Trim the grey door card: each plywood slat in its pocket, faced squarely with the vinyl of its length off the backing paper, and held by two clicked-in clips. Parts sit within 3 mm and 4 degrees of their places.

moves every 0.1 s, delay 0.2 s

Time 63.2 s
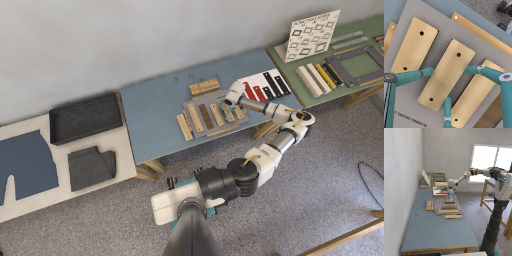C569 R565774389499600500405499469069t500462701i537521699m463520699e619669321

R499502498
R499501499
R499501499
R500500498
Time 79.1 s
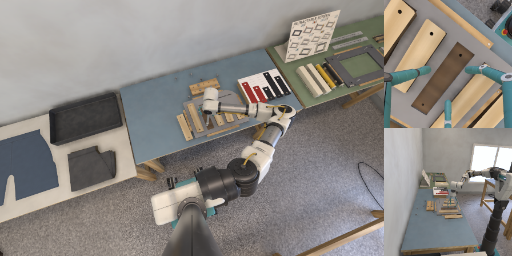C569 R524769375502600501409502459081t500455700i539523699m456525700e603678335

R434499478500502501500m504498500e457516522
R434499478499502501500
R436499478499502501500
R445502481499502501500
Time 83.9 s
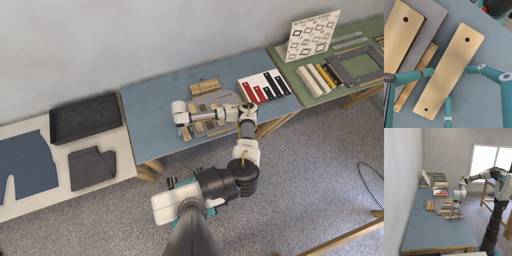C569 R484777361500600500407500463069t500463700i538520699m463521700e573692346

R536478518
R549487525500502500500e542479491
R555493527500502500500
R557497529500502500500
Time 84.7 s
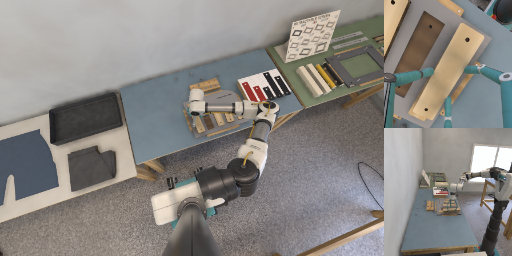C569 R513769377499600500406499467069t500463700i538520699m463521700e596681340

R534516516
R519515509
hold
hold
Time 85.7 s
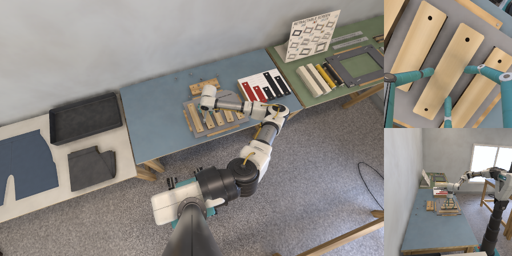C569 R526774383500600500405500468069t500463700i538520699m463521700e601680336

R499501499
R499501499
R499501498
hold
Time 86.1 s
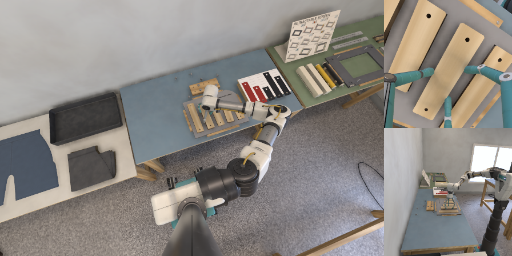C569 R526775384496600500405496469069t500463700i538520699m463521700e603680335

R500500497
hold
R499500498499500500500
R500500499
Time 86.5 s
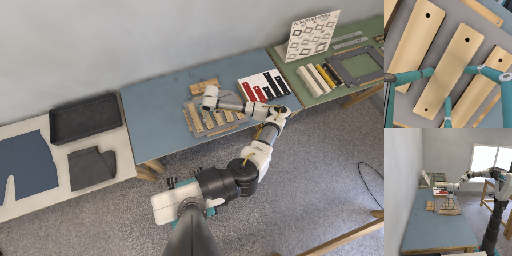C569 R526776384496600500405496469069t500463700i538520699m463521700e603680334

hold
R499500499501500497500
R498500499502500495500
hold
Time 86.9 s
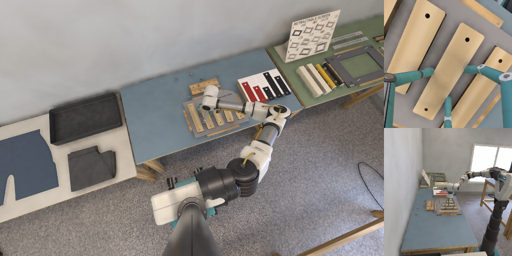C569 R526776383496600499405496469069t500463700i538520699m463521700e602680335

hold
hold
hold
Rt500506499i499500500m500500499
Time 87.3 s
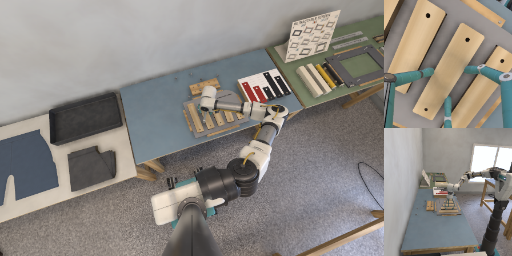C569 R526776384500600500405500469069t500463700i538520699m463521700e601681336

Rt500499500i500499500m500499500
R499497499i501500500m499500500
Rt500498500i502500500m499499500
R499496499t500498500i503500500m498500500
R500495498t500497500i503501500m497501500
R502489499t500497500i503501500m497501500e504492500
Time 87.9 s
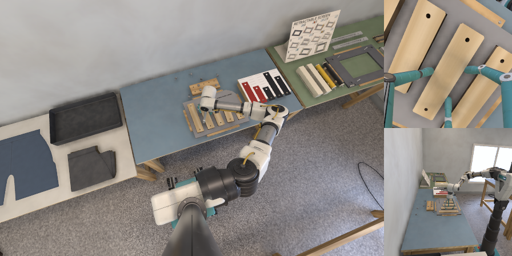C569 R526776384500600500405500469073t500460700i539522700m462522700e601681336

R506483499500501500500t500496500
R521478502t500497500i499500500m501500500
R538478505500502500500i498500500m502499500
R553484507500503500500
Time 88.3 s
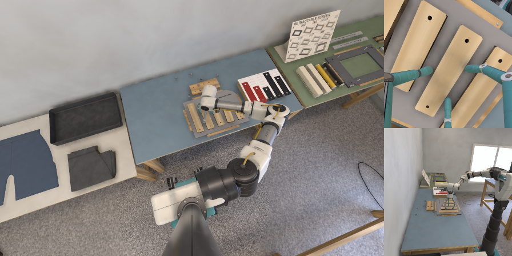C569 R528772384500600500405500470079t500456700i541523700m459523700e603678335

R561491508500503500500
R564496509500503500500i499500500
R564498509500503500500
R558498507500503500500
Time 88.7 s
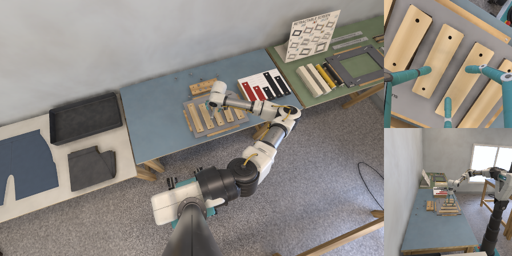C569 R544768387500600500404500472078t500455700i540523700m461522700e614672327

R547498506500503500500
R529498503
R514499501
hold
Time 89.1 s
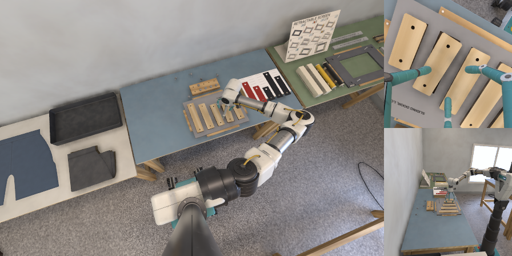C569 R562768389499600500403499476077t500455700i539523700m461522700e619668321

hold
hold
R500508499
R500517499499501500500
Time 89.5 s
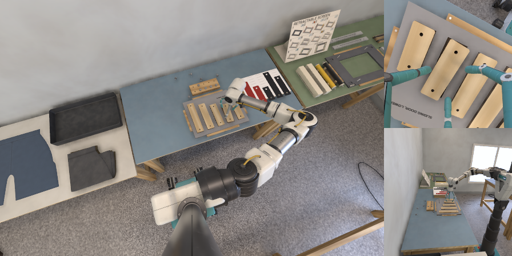C569 R565768389499600500403500476077t500455700i539523700m461522700e620668320

R500522499e495504505
R500519499500501500500e495504505
R499511500
hold
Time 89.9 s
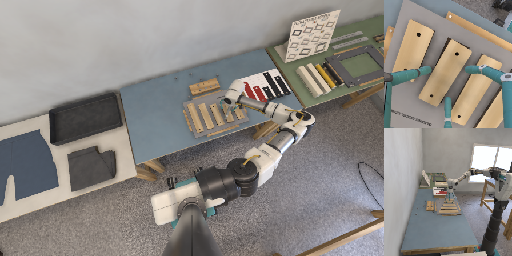C569 R565774389499600499403499477077t500455700i539523700m461522700e618670322

hold
hold
hold
Rt500510500i497498500m502499500
hold
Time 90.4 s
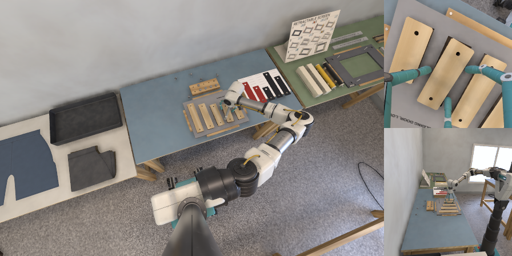C569 R565776390499600500403499477077t500455700i539523700m461522700e618670322

Rt500510500
Rt500511499m502498500
Rt500512498i498497500m503497500
Rt500513498i497495500m503495500
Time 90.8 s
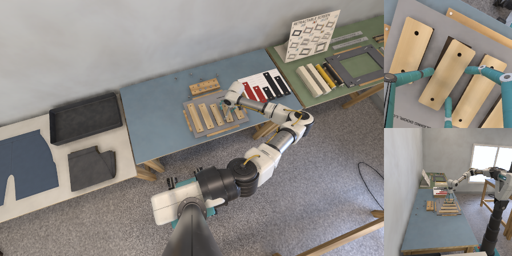C569 R565776390499600500403499477070t500464700i537523700m462523700e618670322

Rt500512498i497492499m504492499
Rt500512498i496490499m504489499
R499499498i496488498m504488498
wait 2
R500496499
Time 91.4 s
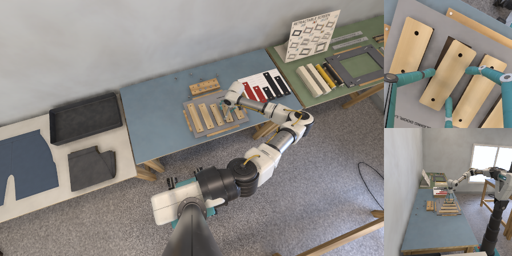C569 R565776390499600500403499477069t500465700i537522699m463523699e618670322

R500495499
R500494499500498500500
R501495498500496500500
R502495498500493499500
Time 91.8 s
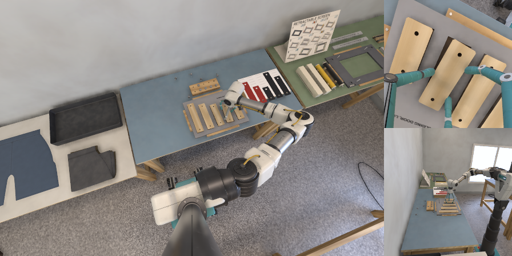C569 R565776390499600500403499477069t500464700i537522699m463522699e618670322

R502496498500492499500
R501497498
hold
hold
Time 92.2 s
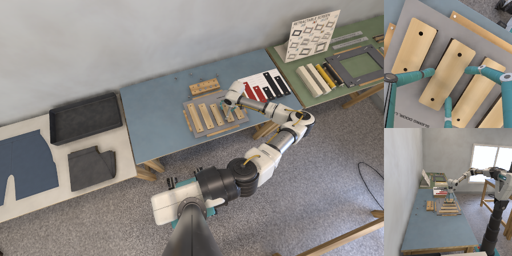C569 R566775389500600500405500470069t500464700i537522699m463522699e619670321

hold
R500500499501500503500
R500501499501500505500
R500501499
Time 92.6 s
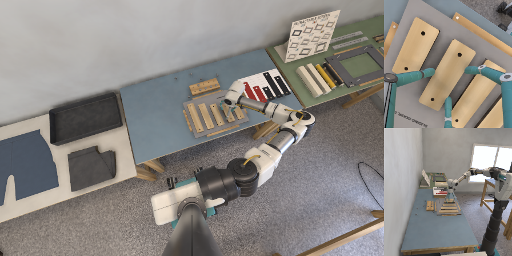C569 R566775389500600500405499469069t500464700i537522699m463522699e619669321

R500501499500500503500
hold
R499501499
R499500498
